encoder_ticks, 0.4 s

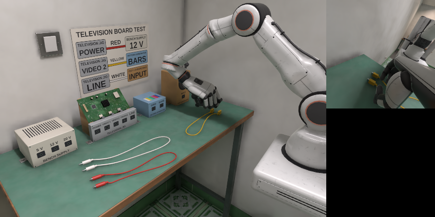R joints 6 43 83 -62 120 136, 530 -171 34, -10 -28 -96, -98 -13 14, 7, tips 24 46 154, 25 88 157, 9 62 105, -14 57 94, -30 55 85. Torso joints 464. Base. Camera 45 789 508, 57 -71 -41, -78 -63 0
2114,2535,2991,1337,3413,3590,7,24,46,154,25,88,157,9,62,105,-14,57,94,-30,55,85,464,0,0,2048

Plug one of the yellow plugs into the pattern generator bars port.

2120,2549,2978,1349,3415,3599,7,25,46,154,25,87,156,9,62,105,-14,57,93,-30,55,84,464,0,0,2048
